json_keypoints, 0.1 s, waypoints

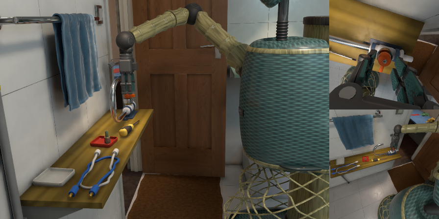R 669 -291 131, 0 0 -100, -20 -98 0, 44. Base. Camera 573 1246 457, -5 -96 -27, -100 6 -4
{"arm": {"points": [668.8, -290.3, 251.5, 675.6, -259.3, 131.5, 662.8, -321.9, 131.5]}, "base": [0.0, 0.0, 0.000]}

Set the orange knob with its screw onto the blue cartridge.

{"arm": {"points": [658.0, -288.7, 247.0, 662.8, -268.7, 127.1, 654.6, -308.3, 127.0]}, "base": [0.1, 0.0, 0.001]}
